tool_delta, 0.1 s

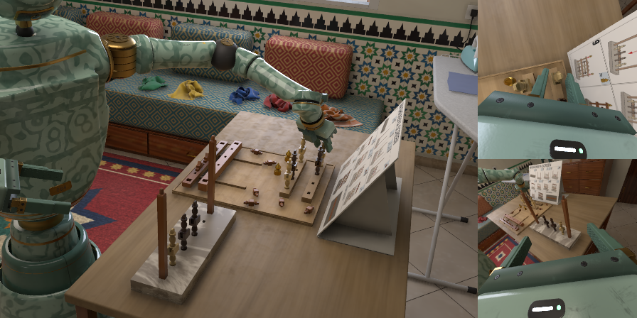R -304 488 777, 86 33 38, 40 0 -91, 110. L 299 656 1378, 39 82 41, 72 0 -70, 34. Base. Camera 752, 3 46 89, 100 -6 0

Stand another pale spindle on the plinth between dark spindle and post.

R500500500500500500500 L500500500500500500466
